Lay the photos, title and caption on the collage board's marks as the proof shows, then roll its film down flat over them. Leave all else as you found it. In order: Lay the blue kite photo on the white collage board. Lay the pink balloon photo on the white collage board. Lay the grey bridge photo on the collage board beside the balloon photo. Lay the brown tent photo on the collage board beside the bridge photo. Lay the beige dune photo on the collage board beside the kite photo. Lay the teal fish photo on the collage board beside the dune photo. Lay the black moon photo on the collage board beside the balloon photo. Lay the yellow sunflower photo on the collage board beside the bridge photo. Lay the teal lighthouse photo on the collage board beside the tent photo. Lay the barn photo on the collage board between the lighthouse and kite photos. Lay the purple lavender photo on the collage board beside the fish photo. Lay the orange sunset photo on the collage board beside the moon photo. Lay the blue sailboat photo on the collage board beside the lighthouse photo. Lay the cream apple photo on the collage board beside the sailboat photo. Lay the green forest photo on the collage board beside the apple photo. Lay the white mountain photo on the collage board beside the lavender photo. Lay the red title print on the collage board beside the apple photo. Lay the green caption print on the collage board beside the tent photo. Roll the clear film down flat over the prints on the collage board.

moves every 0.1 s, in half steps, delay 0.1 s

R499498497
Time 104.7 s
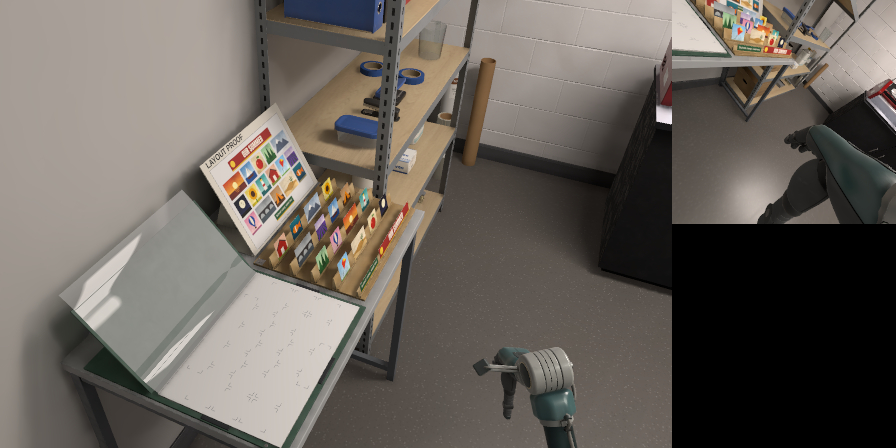C538 R597744429499600501506500600096t515488623i521606624m504606625r487607622l472604602e614754349

R499496497
R498486499e501490498
R496476499e500478500
R496464499e500466500
R497454497e500458500
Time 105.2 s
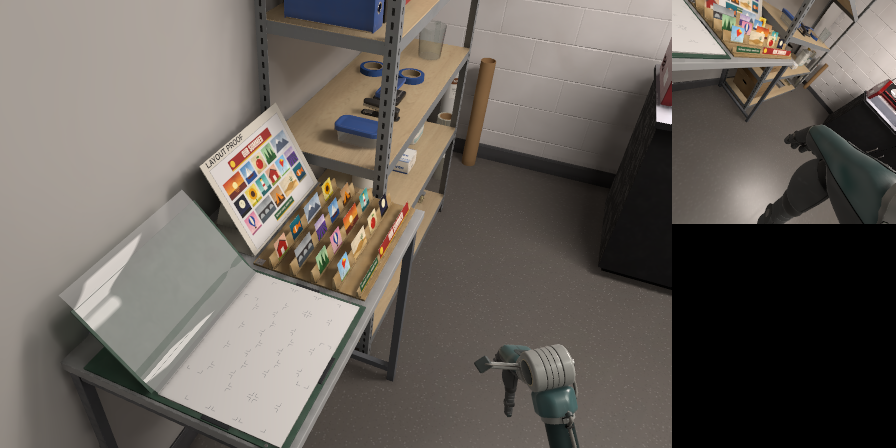C538 R597741429499600500506500600096t515488623i521606624m504606625r487607622l472604602e614749349

R499446497e497452503
R497446497e497452503
R496452499e500454500
R499456497e500458500
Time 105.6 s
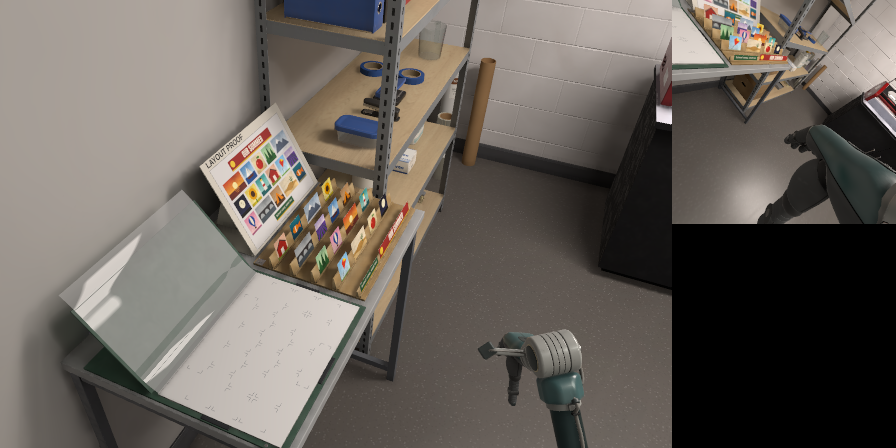C538 R597730429499600500506500600096t515488623i521606624m504606625r487607622l472604602e613739349

R499456497e500458500
R497454497e500456500
R497452497e501454498
R499452497e501454498
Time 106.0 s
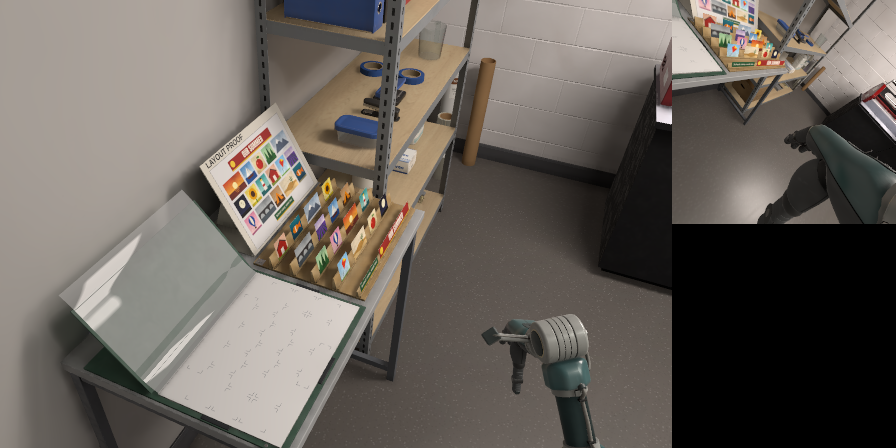C538 R597722429499600500506500600096t515488623i521606624m504606625r487607622l472604602e613732349

R499450497e500452500
R498452499e500454500
R496458499e500460500
R497460497e500462500
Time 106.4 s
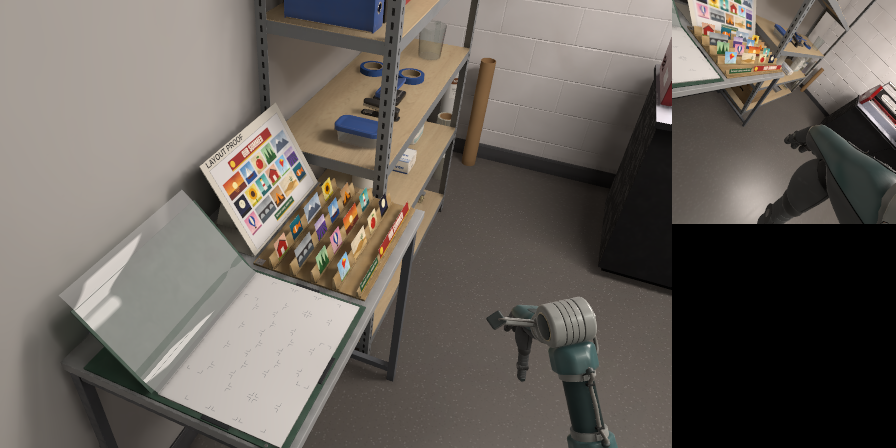C538 R597711429499600500506500600096t515488623i521606624m504606625r487607622l472604602e613721349

R499456497e500460500
R499460497e500462500
R497462497e501462498
R497456497e501458498
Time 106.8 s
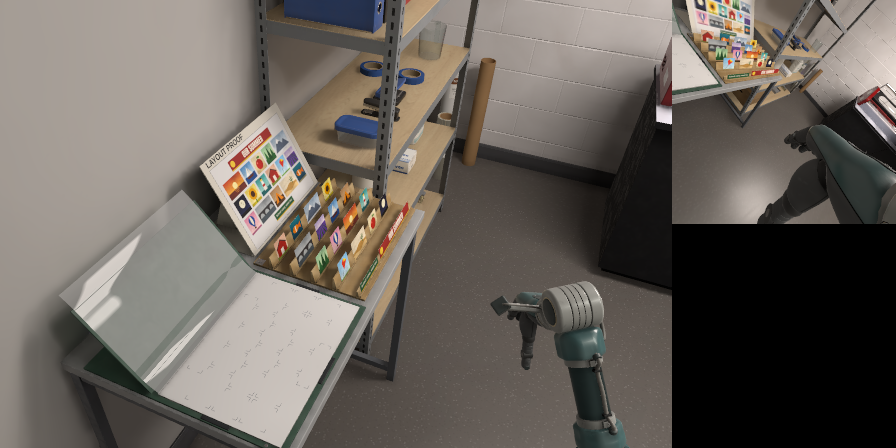C538 R597704429499600500506500600096t515488623i521606624m504606625r487607622l472604602e613714349

R497458497e503456497
R496468499e503464497
R498480499e501480498
hold
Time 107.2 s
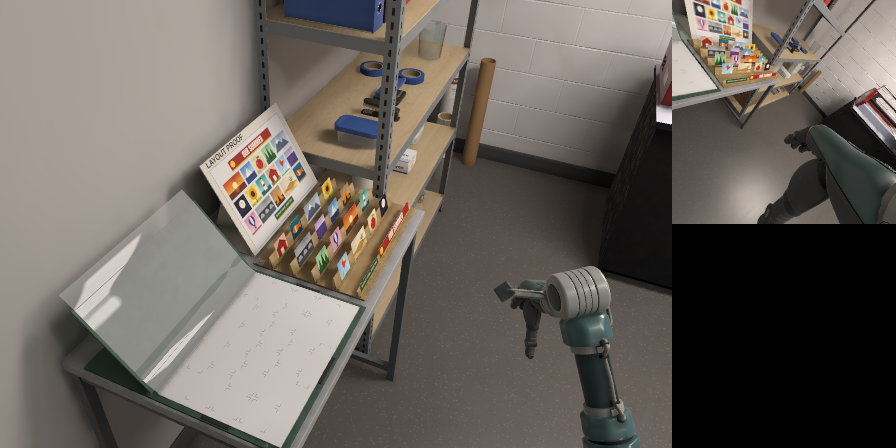C538 R597696429499600500507500600096t515488623i521606624m504606625r487607622l472604602e614706348

hold
hold
hold
R497496497
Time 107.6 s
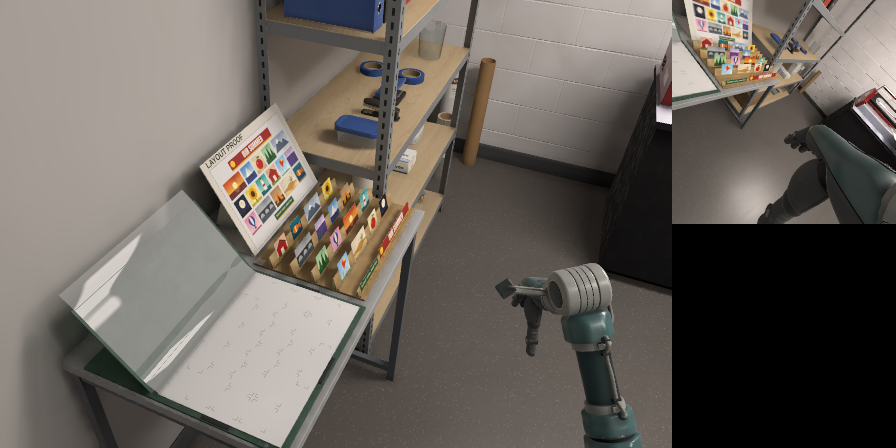C538 R597696429499600500506500600096t515488623i521606624m504606625r487607622l472604602e614705349

hold
B501498503
B504494507
B507489513
B509485518
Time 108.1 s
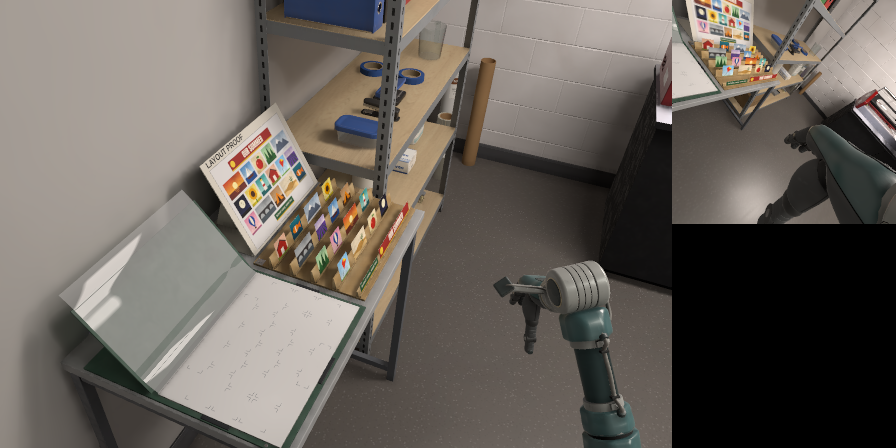C538 R596695430499600501505499600096t515488623i521606624m504606625r487607622l472604602e614705350

B512482524
B514478529
B517474533
B519471537
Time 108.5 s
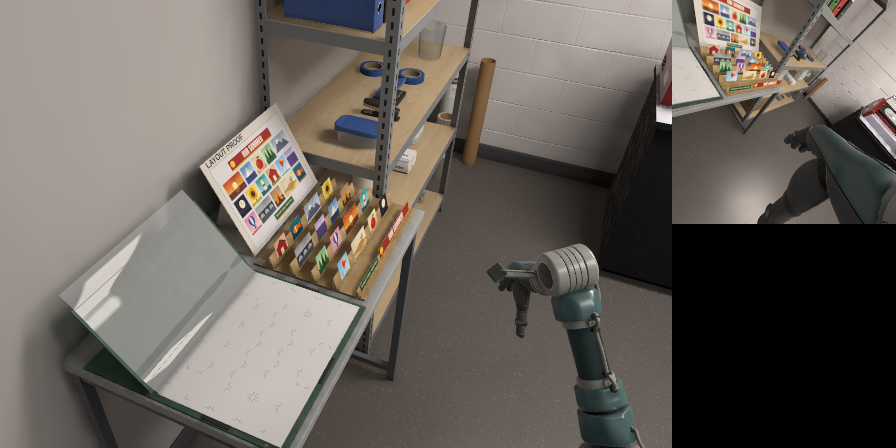C538 R593695443499600500497500600096t515488623i521606624m504606625r487607622l472604602e617705364

B522468542
B524464546
B526461550
B528459554
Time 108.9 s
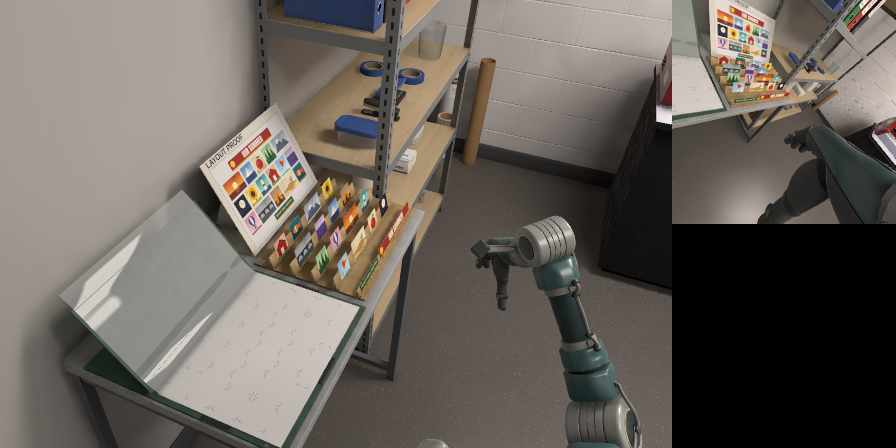C538 R587695458499600500486500599096t515488623i521606624m504606625r487607622l472604602e619705380

B530456558
B532454561
B533452563
B534450565
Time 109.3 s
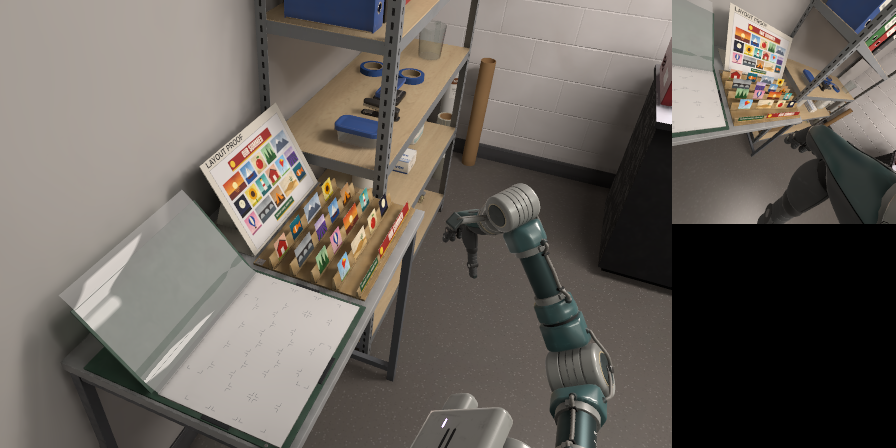C538 R574695480499600500469500595096t515488623i521606624m504606625r487607622l472604602e619705407

B535449567
B537448569
B538447570
B538446571
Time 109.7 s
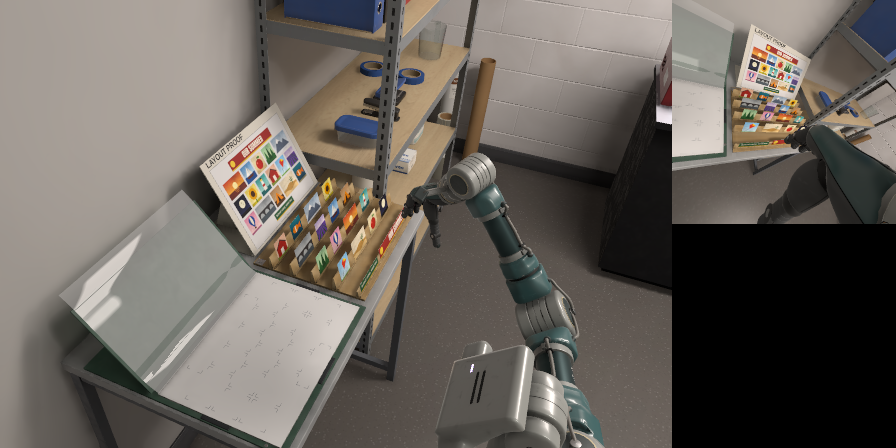C538 R555695502499600500451500587096t515488623i521606624m504606625r487607622l472604602e613705439

B538445572
B538445572
B538446571
B538447570
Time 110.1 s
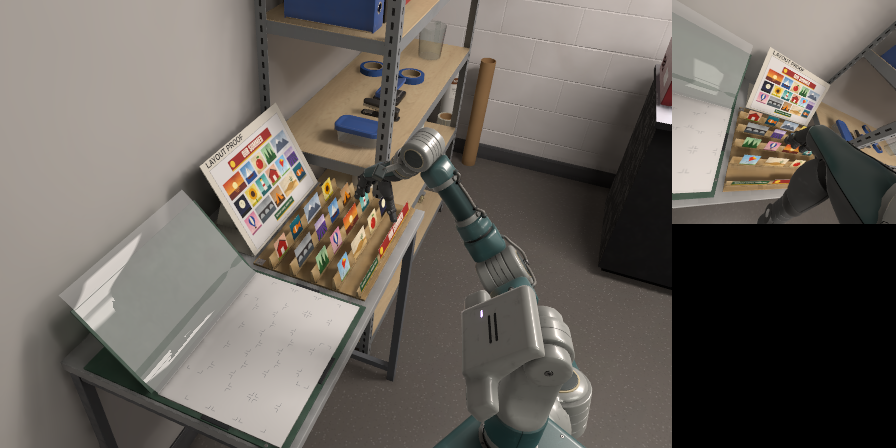C538 R530695521499600500434500575096t515488623i521606624m504606625r487607622l472604602e600705471

B537447570
B536448569
B535449566
B534451564
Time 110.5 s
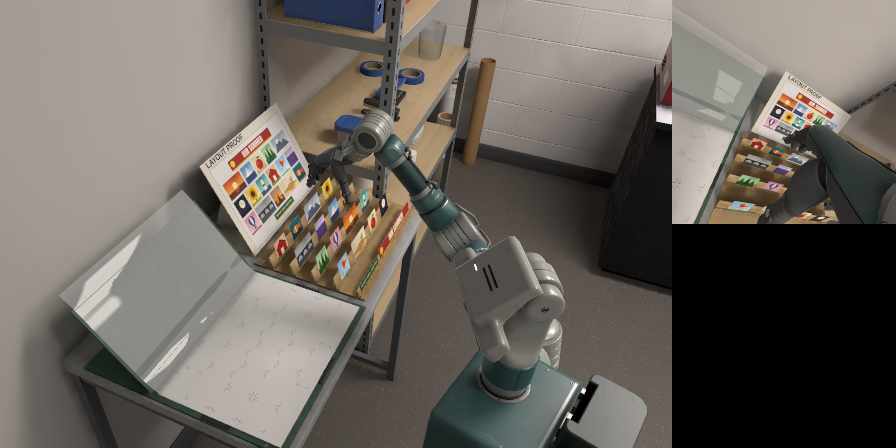C538 R499695535499600500419500559096t515488623i521606624m504606625r487607622l472604602e576705506

B532453562
B531455559
B529458555
B527460552
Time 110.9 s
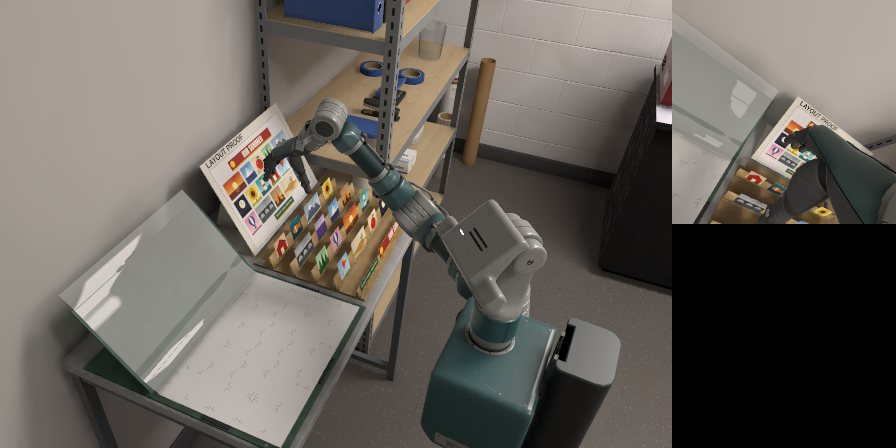C538 R477695540499600500411500546096t515488623i521606624m504606625r487607622l472604602e560705521

B525463548
B523466544
B520469540
B517472536
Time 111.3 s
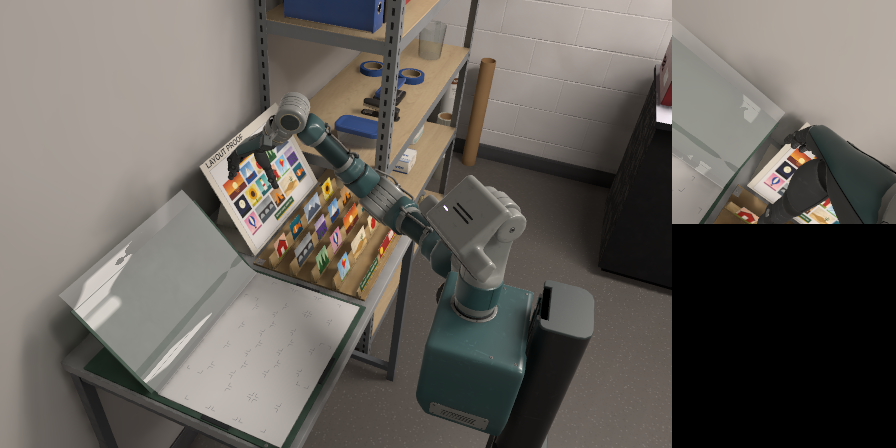C538 R457695543499600499406500534096t515488623i521606624m504606625r487607622l472604602e540705535

B515476531
B513480525
B511484520
B508488515
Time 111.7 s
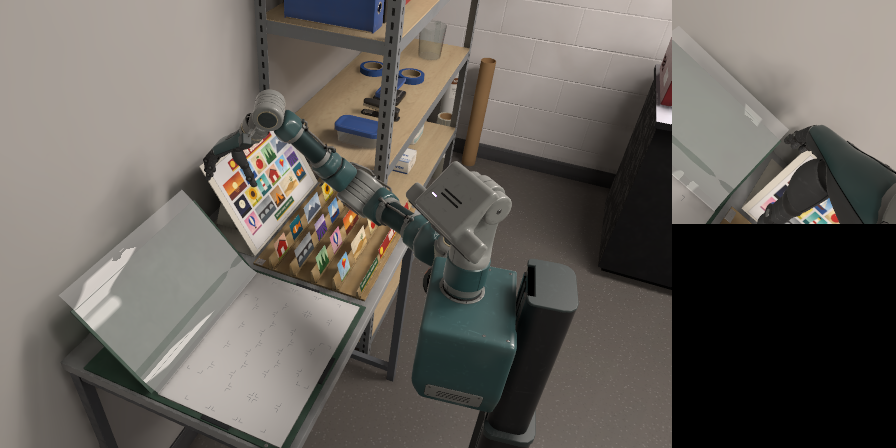C538 R444695542500600499403500525096t515488623i521606624m504606625r487607622l472604602e527705543

B505492510
B502496505
hold
hold
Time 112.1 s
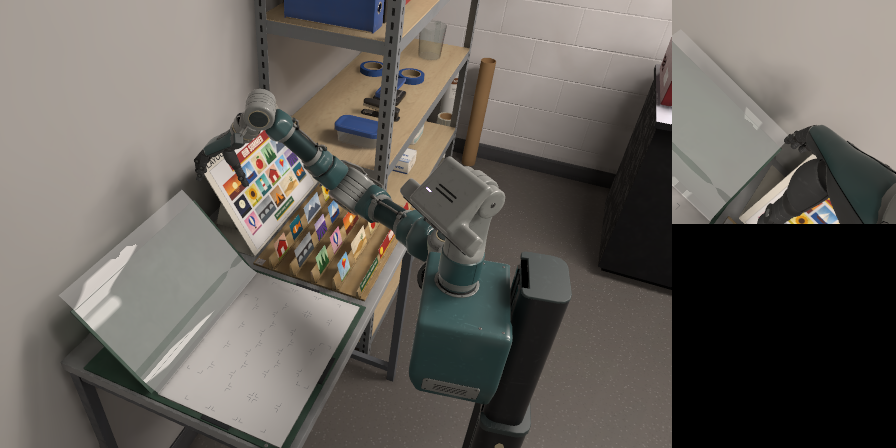C538 R440695542499600499403500523096t515488623i521606624m504606625r487607622l472604602e522705545

hold
hold
hold
Ri499500500m500490500r500497501
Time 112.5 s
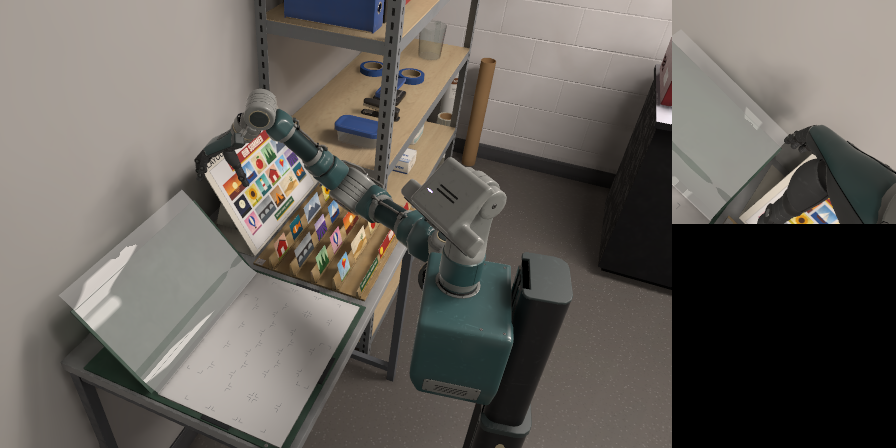C538 R440695542499600499403500523096t515488623i521606624m504606625r487607622l472604602e522705545

Ri497500500m500466493r500476499l501488505
Ri495500500m501445471r501442481l505457504
Ri495500500m502450457r502439455l507437481
Rm502472461r502460450l505449457
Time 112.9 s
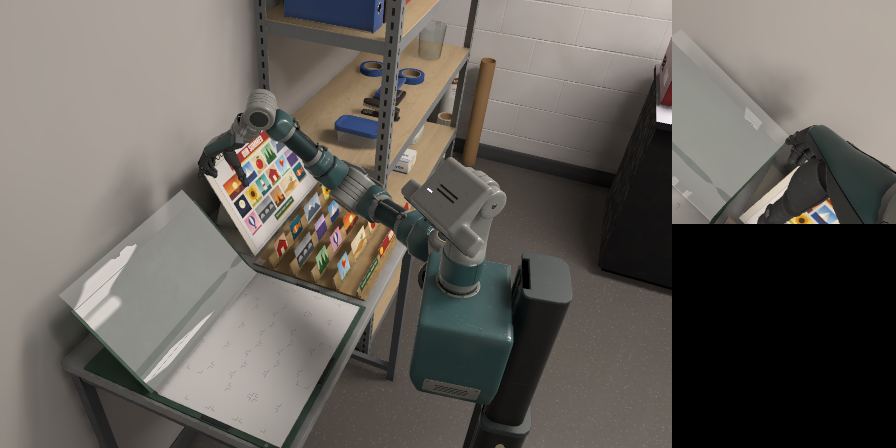C538 R440695542499600499403500523076t515488623i517605624m505552600r488551604l476562606e522705545

Rm501491479l503476457
Rm501498492r501499488
Rm500499494r501500497l501501491
Rr501500498
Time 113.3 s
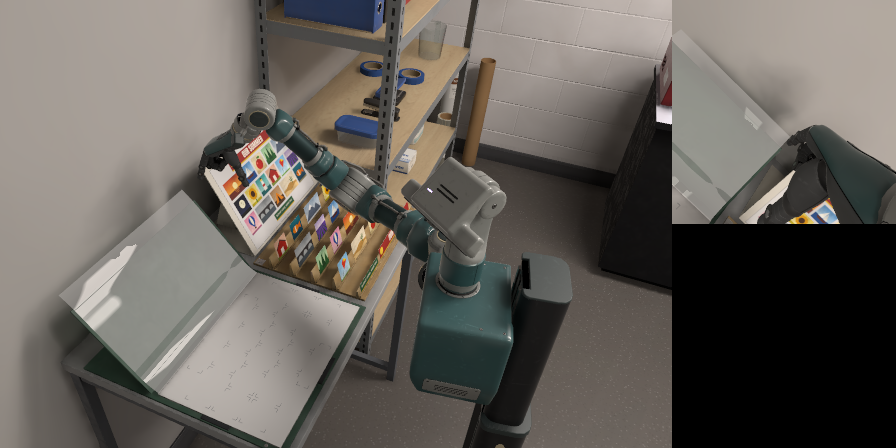C538 R440695542499600499403500523072t515488623i515605624m506543577r490539570l479538563e522705545

Rm500500497r500500498l500501497
Rr500500498
Rr500500498
hold
hold
Rr500501499
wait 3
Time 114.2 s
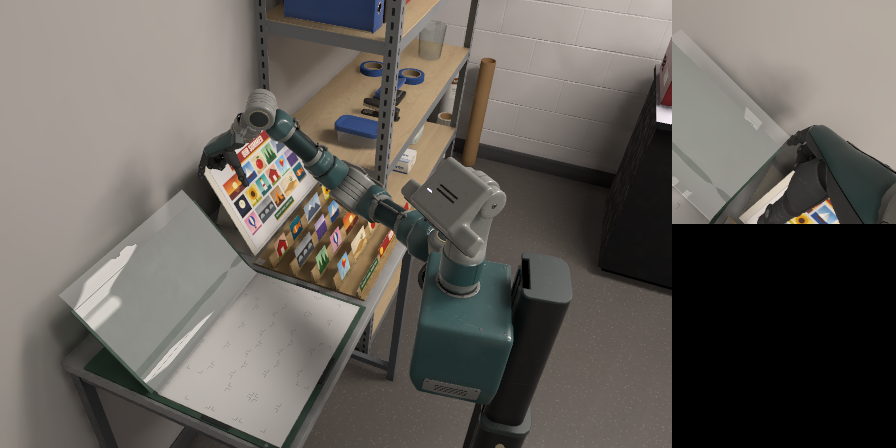C538 R440695542499600499403500523072t515488623i515605624m506543574r490540567l479539560e522705545

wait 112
R529516495501504498500t500502501i500492502
R557534493499506496500t500507502i500487502
R582550495497510495500t500512501i500484501e576532544
R592558494498512493500t500513501i500488500e595524550
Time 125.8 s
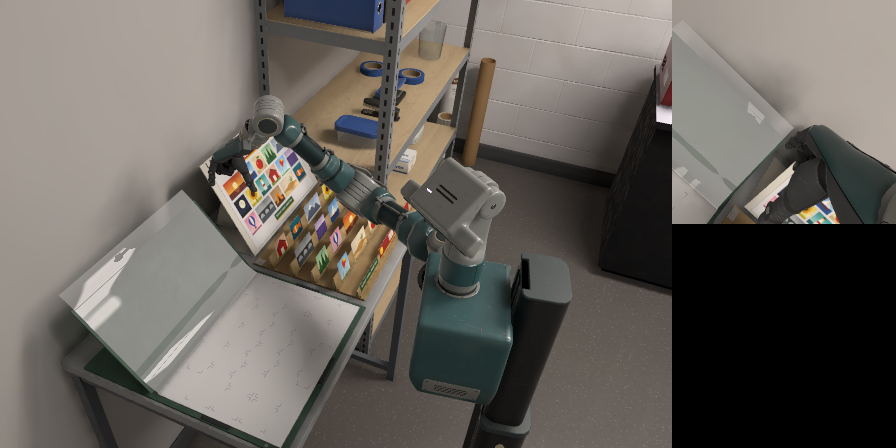C538 R447700542501600499403501526063t515491624i515595626m506543574r490540567l479539560e526709547

R601564493499512491500t500510500i500490500e610512550
R600564490499510491500i500488500e614508543
R600564490496512492500i500488500e614508532
R600564490496512492500t500501498i500489500e616504525
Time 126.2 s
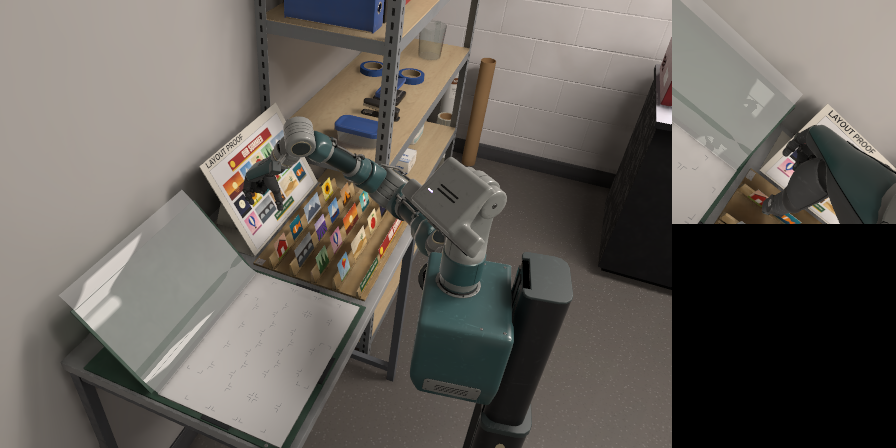C538 R468713541506600498406506534042t515505626i515580626m506543574r490540567l479539560e547712557

R599564492497512491500t500507499i500488500e623480523
R599564492499512491500t500510500i500489500
R599562494498512493500t500511500i500494500
R599562492498512493500t500512500i500496500
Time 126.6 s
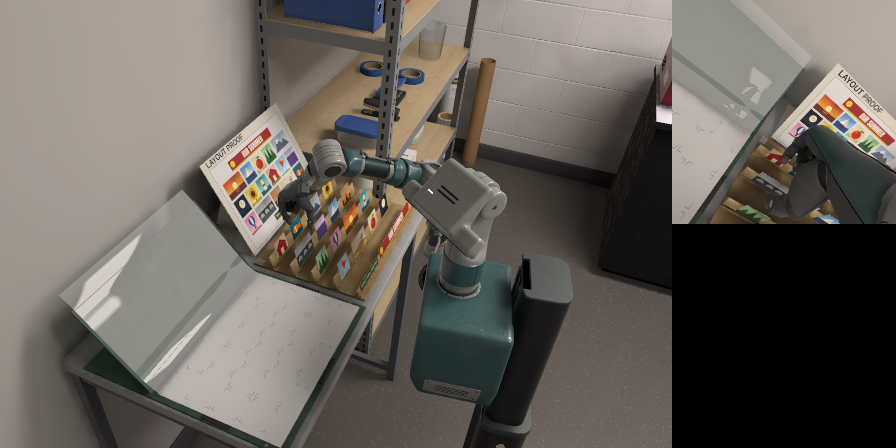C538 R488727539511599496410511542029t515511624i515567626m506543574r490540567l479539560e573708562

R600562490499512491500t500511500
R596564489496512492500t500511500
R583572491496510494500t500501500i500498500
R565578494497508495500t500507498i501490497m500500499r500500498l500500499
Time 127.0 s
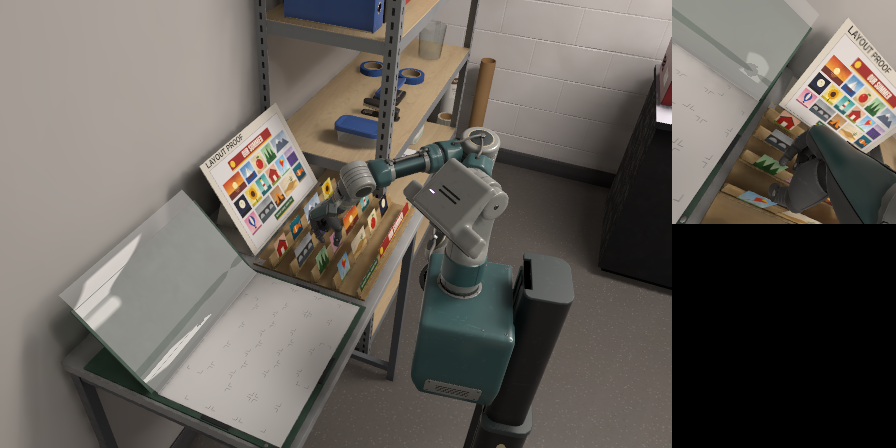C538 R510743537516599493415517550014t515525625i515564626m506543574r490540567l479539560e601677555

R540570494t500502500i500500499m499500500r500500499l501500500
R518554495t500505500m500500501
R505530497m500500501r500500501
Rt500504499i500497500m500500499r499500500
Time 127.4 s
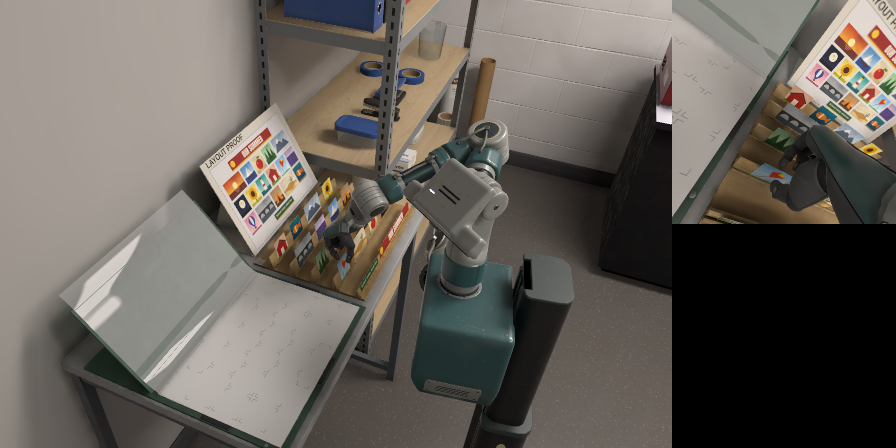C538 R515754537517598492416519551010t515528624i516563625m506544575r490540566l479539559e603674554

Rt501511497i502487497m500500497r500500498l500500498
Rt502517494i503482494r500500497
Rt500498501i499505501m500500501r500500501l500500501
Rt499492503r500500502l500500502
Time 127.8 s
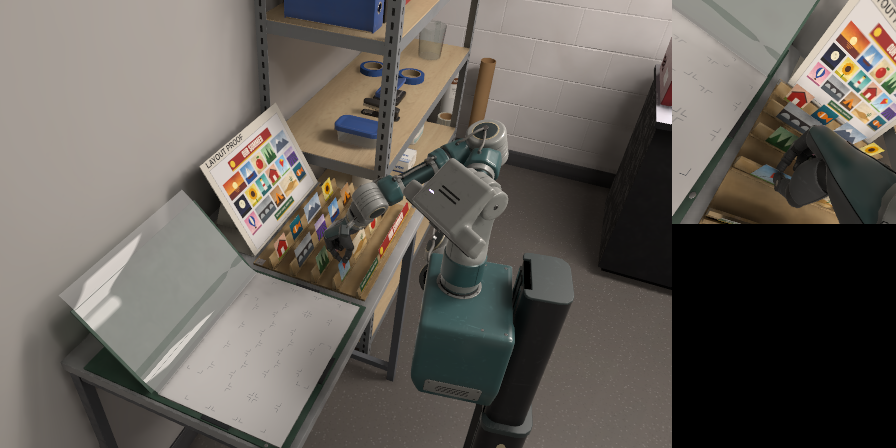C538 R515755537517598492416519551000t516539621i518551622m506544572r490540564l479539558e602674554

R499500496t498489504i497515504
R499498496t499496501i499506501
Ri500501500
Ri500499500
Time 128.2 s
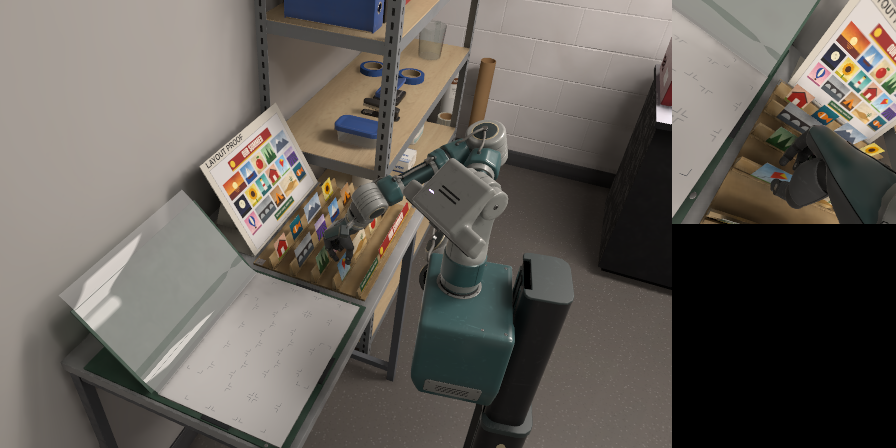C538 R515754537517598492416519551010t515529625i515565625m506544574r490540566l479539560e602675554

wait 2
Rt500505500i500495500
hold
Ri500494500
Rt500504500i501494500
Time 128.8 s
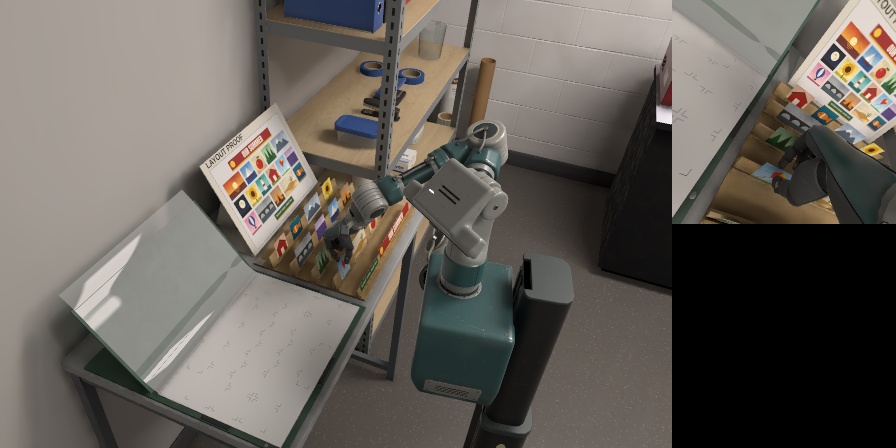C538 R515754537517598492416518551003t515534624i516560626m506544574r490540566l479539560e602675554

Rt500504500i501494500
Rt500504500i501494500
Rt500504500i501495499
Rt500504500
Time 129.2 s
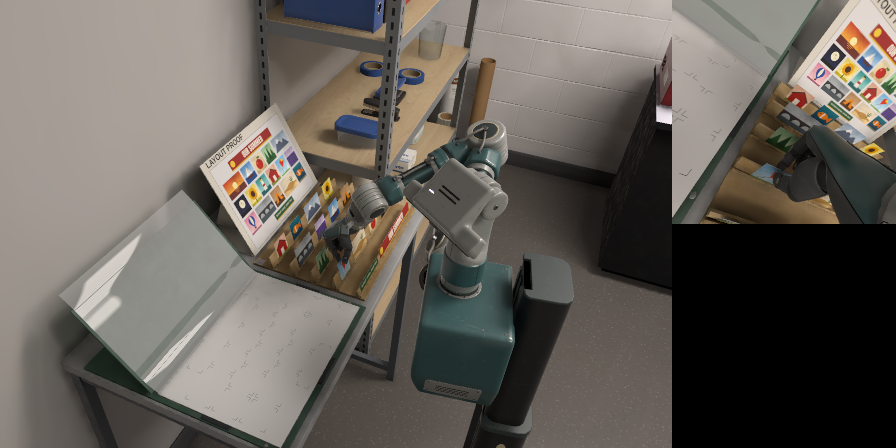C538 R515754537517598492416518551000t515538624i517553626m506544574r490540566l479539560e602675554

R501488496t500505500
R504464495t500503499i500496499r500500499l500500499
R502436492t501505498i501493498m500500497r500500497l500500497
R501414490t501504498
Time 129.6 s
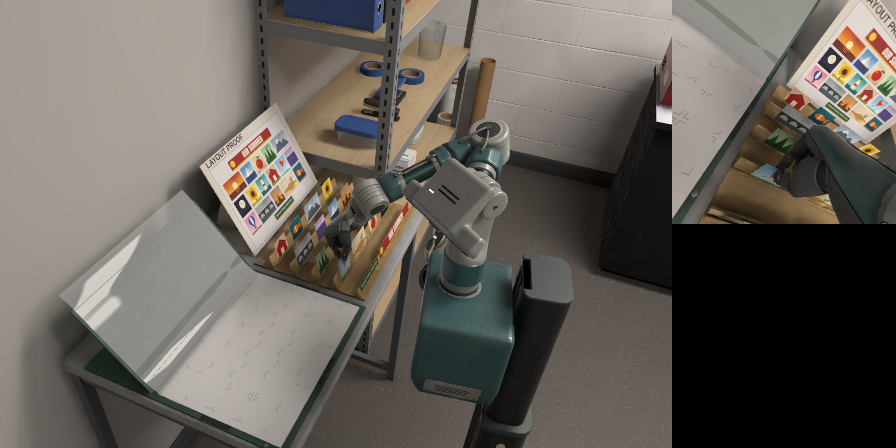C538 R516748536517598493416518551000t515540625i517552626m506544574r490540565l479539559e604672552

R490422480499500496500t501506498i501493498m500500497r500500497
R471452467496500486500m500500497r500500497l501501498
R457480459492498480500m500500497r500500497l501501498
R456498461490500480500m500500497l500501498e390670555
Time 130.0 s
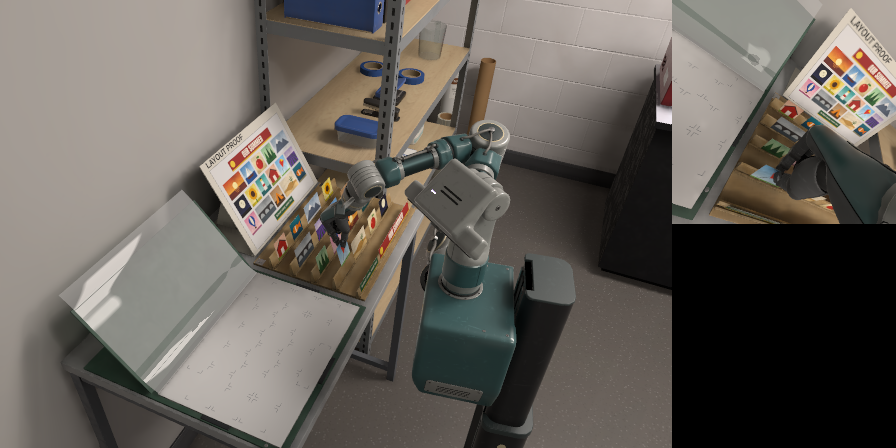C538 R513737532522597491417524551000t515539624i517551625m506544570r490540562l479540556e601675554

R463504465491500482500e385682530
R467508466492500485500m500500498r500501499l500500498e387648504
R467506464494498486500e399594493
R462512456494500481500e399558488
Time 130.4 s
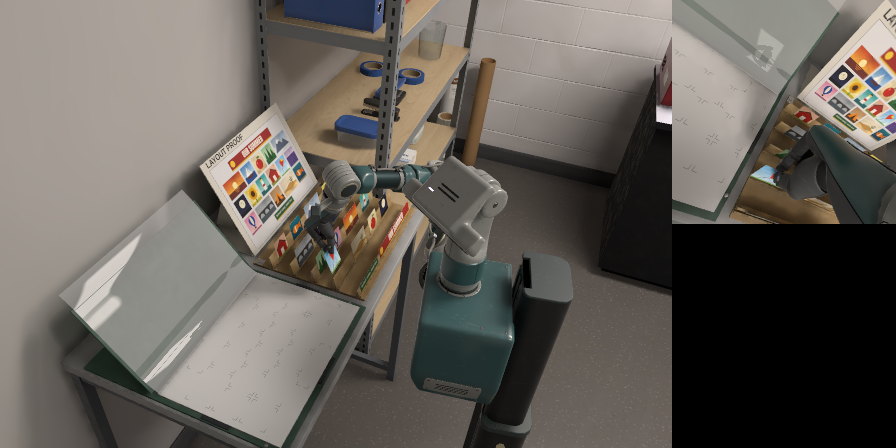C538 R505737525533593485420536548000t515539625i517550625m506544567r490540560l479540554e578708561

R447518443492500474500r499501499e382534483
R434524432489498469500e373512476
R430532429488498467500e385496473
R433536428487498468500e393494466
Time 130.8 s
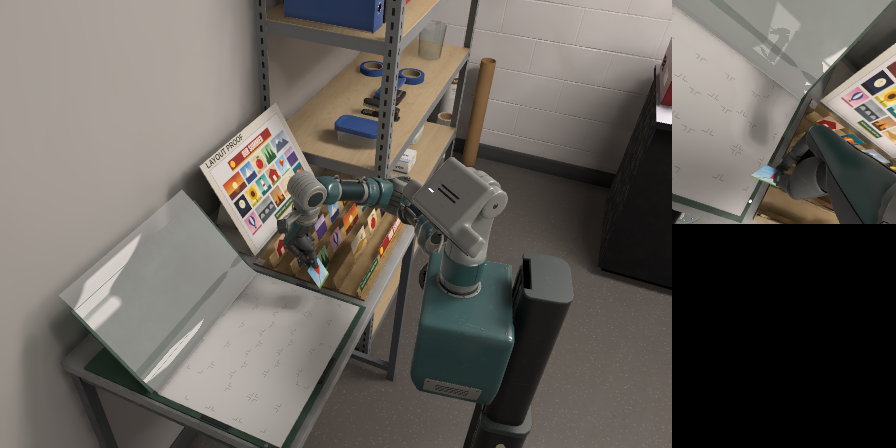C538 R492742512553582478431557544000t515539625i517550625m506544567r490542559l479540553e548716556

R435536427487500468500e398496459
R440540432486500470500e409494456
R451546444489500475500e430490463
R467550460491500482500e455488475
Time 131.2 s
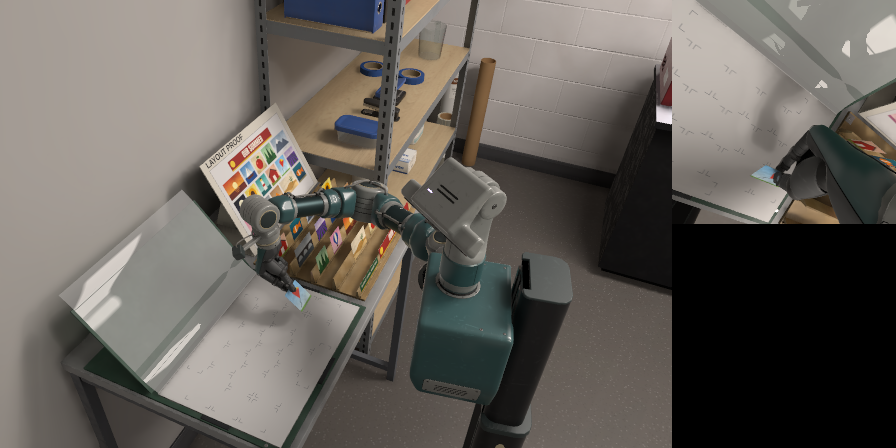C538 R481749499568567472443573538000t515539625i517550625m506544567r490542559l479540553e532716549

R482550477496500492500e478490489
R495540490e494494498
R501520496e503496503
hold
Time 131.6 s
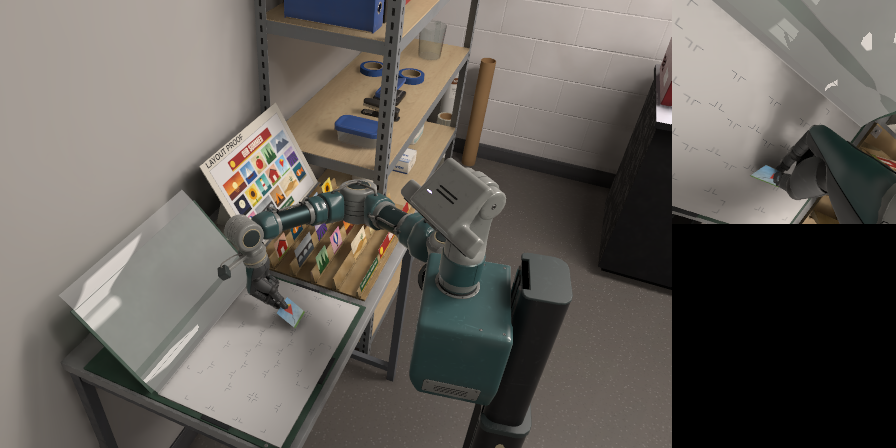C538 R478758495573562470448578536000t515539625i517550625m506544567r490542559l479540553e526714546

hold
R501500498
R501504498500502500500
R502510501503504499500
R503514503503506499500e503496503
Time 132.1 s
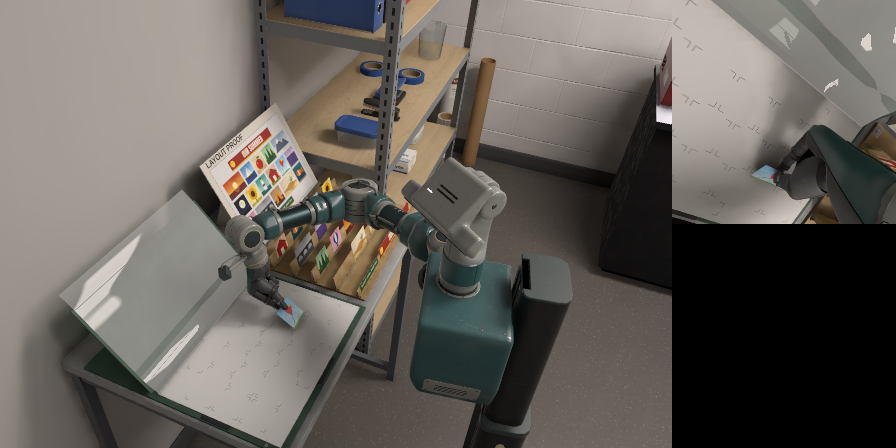C538 R478758495572563470448577536000t515539625i517550625m506544567r490542559l479540553e526713546

R504512501e503486505
R502506501e503486505
hold
hold
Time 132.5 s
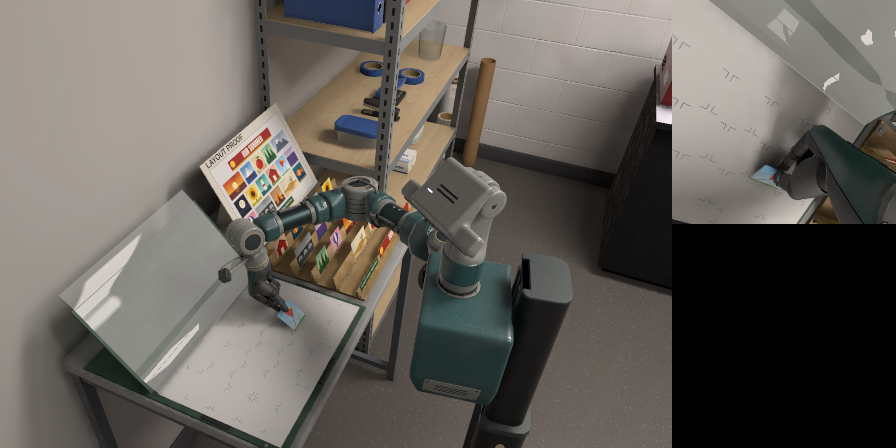C538 R478761496572562469449577538000t515539625i517550625m506544567r490542559l479540553e526712547

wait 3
R503500497
hold
R503498497
hold
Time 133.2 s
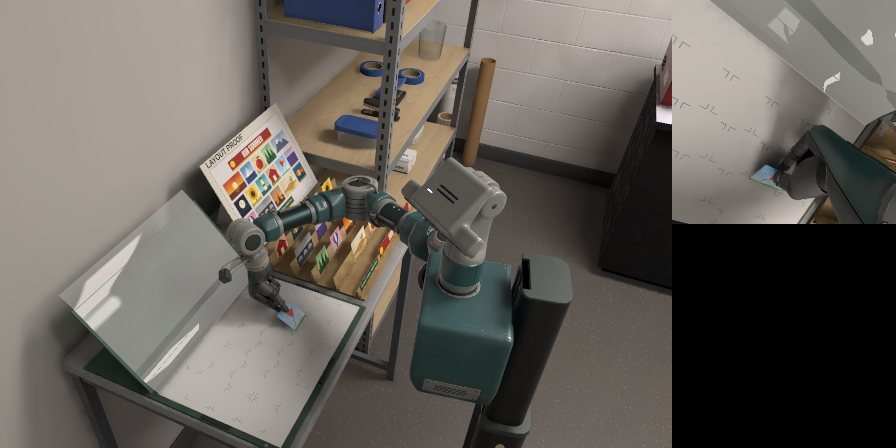C538 R478761496572562469449577538000t515539625i517550625m506544567r490542559l479540553e526712547

hold
R499500497
R494500498
R494500498500498500500
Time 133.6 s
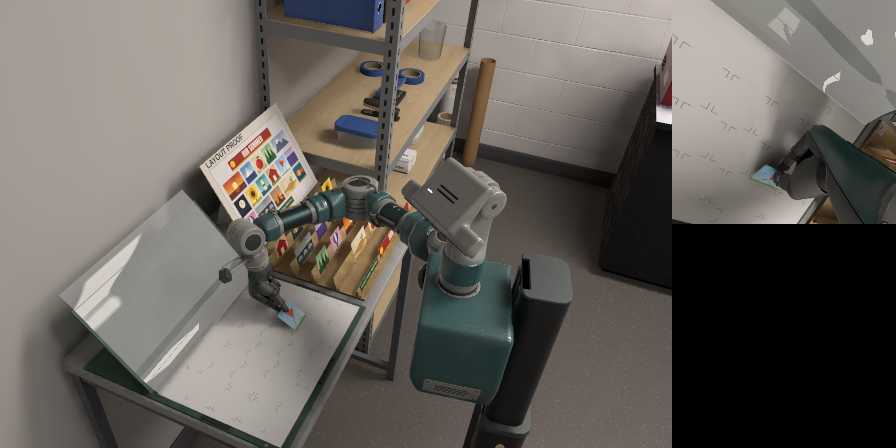C538 R478761496572562469449577538000t515539625i517550625m506544567r490542559l479540553e526712547

R499502497
hold
hold
hold
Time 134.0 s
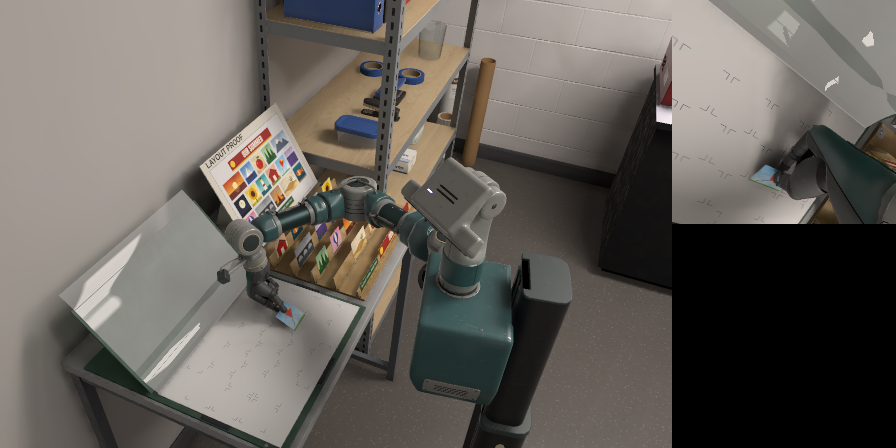C538 R477761496572562469449577538000t515539625i517550625m506544567r490542559l479540553e526712546

R501500498
R501502498499502502500
hold
hold
hold
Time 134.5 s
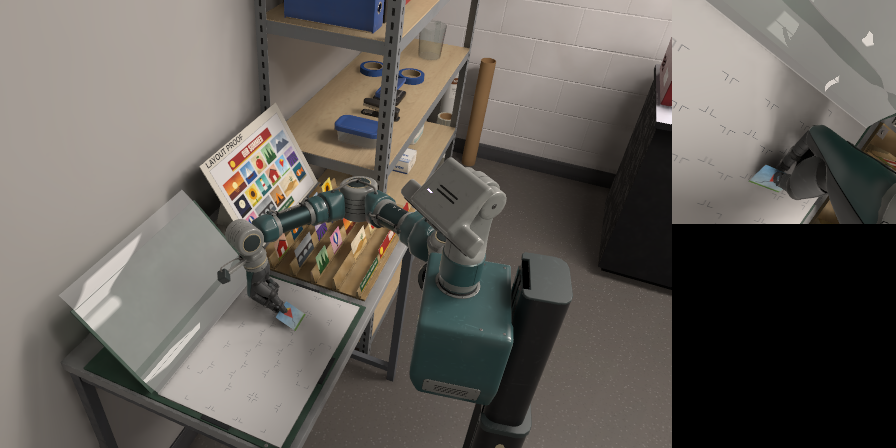C538 R477761496571563468449577538000t515539625i517550625m506544567r490542559l479540553e526712547

Rt500504499i500498499
Rt501500500i500501500
Rt500499500
Rt500499500i499502501
Rt500499500i499504501
Rt500498500i499505501
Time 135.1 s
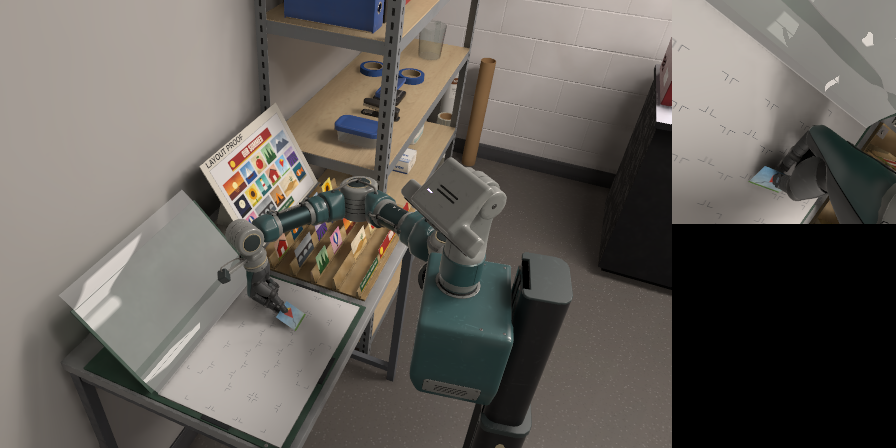C538 R477761496571563468449577538000t515537625i517550625m506544567r490542559l479540553e526712547

Rt500492499i498511500m500500503r500500502l500500502
Ri499511499m500500505
Rt500495499m500500505
Rm500499503r500500502l500500502
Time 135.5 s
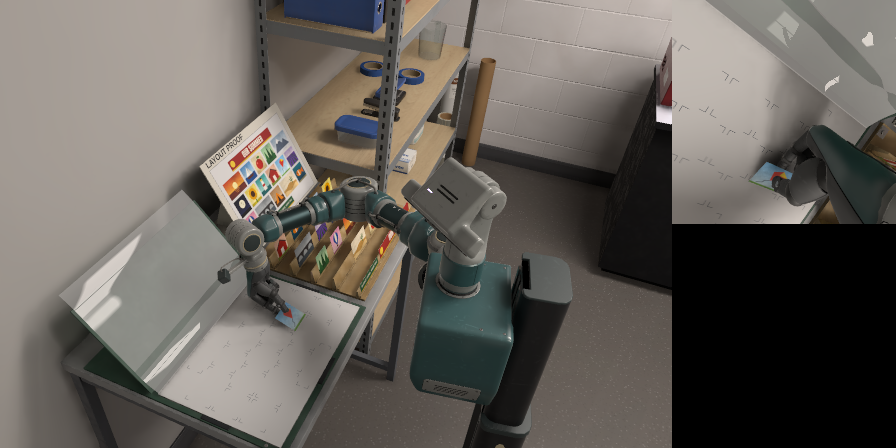C538 R477761496571563468449577538005t515531624i516559626m506544569r490541561l478540555e526712547

Rm500500502r500500502
Rm500500502
R483490507504500508500r500500502l500500502
R448478523509500518500r500500502
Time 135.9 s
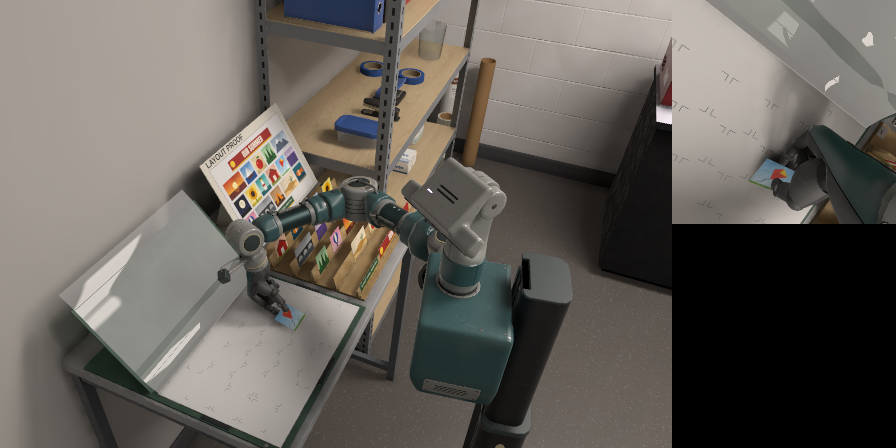C538 R477761496571563468449577538009t515530624i515564625m506543573r490541563l478540557e526712547

R445454535511500525500
R477430539510498522500l501500501
R519424550510500520500r500499501
R546438565510500520500
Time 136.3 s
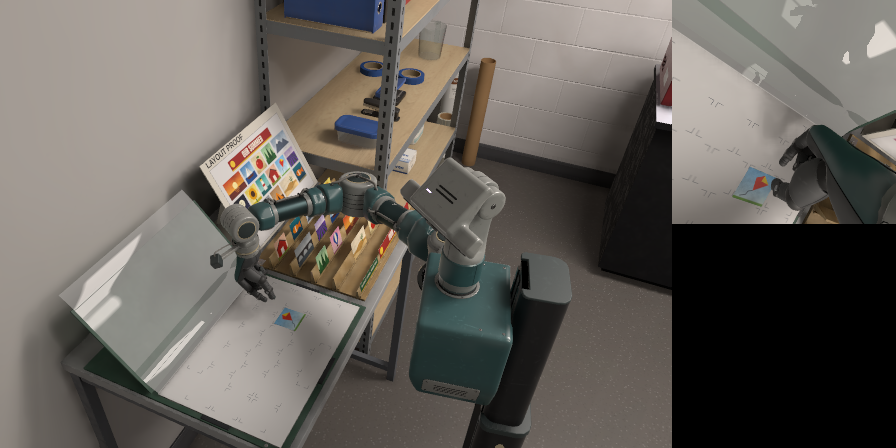C538 R468753502562574473439567542009t515529624i515564625m506543574r490541565l478540558e526707548

R557464577508500520500l500499501
R560482582508500520500r500499501
R561496585508500520500
R562498587508500520500
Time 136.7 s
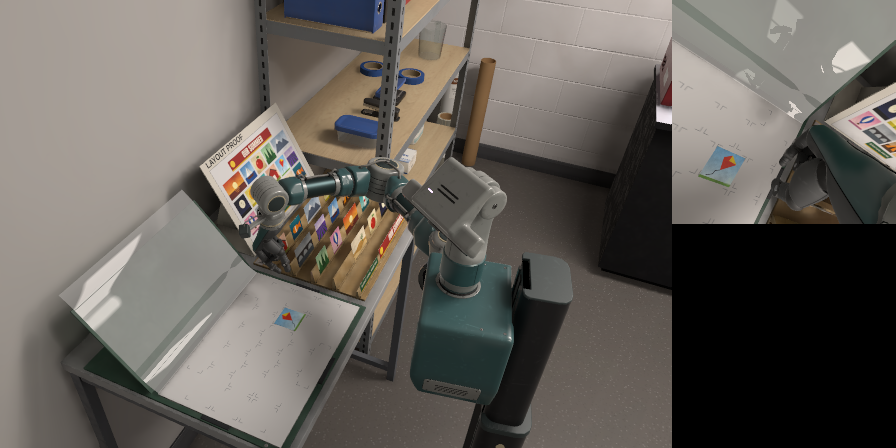C538 R480745521549585479429553547009t515529624i515564625m506543574r490540566l478539559e550703559

R562498587508500520500l501500500
R562496587508500520500
R563496585508500520500
R563498585510500520500
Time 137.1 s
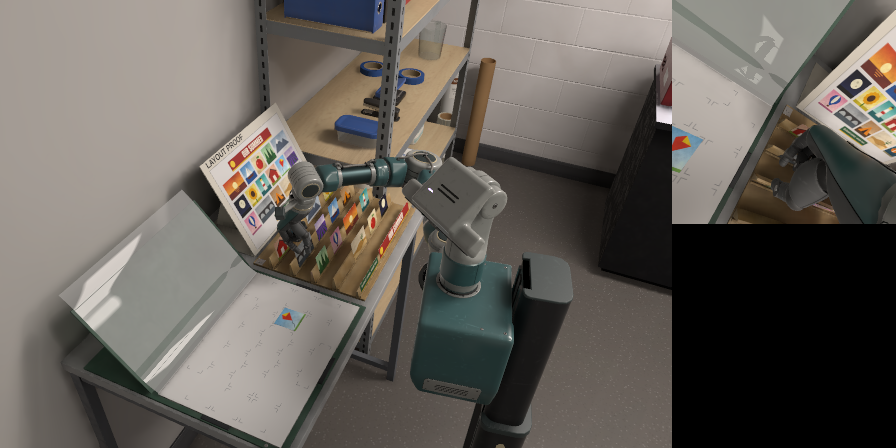C538 R490745537538591483423541549009t515529624i515564625m506543574r490540566l479539560e569700562

R563498585510500520500
R562496587508500520500
R558508580506500519500e603476474
R551530565508500515500e582484474
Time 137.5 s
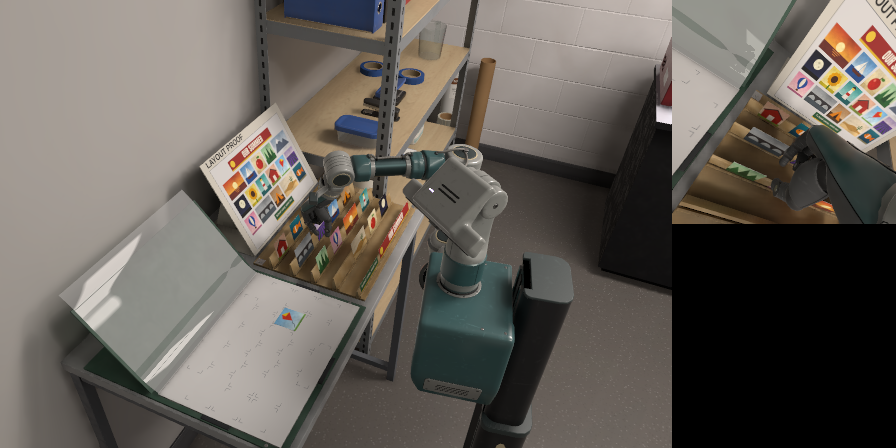C538 R504745558523597490418525551009t515529624i515564625m506543574r490540566l479539560e599693558

R536544539505500510500
R520546515503500505500
R508534501
hold
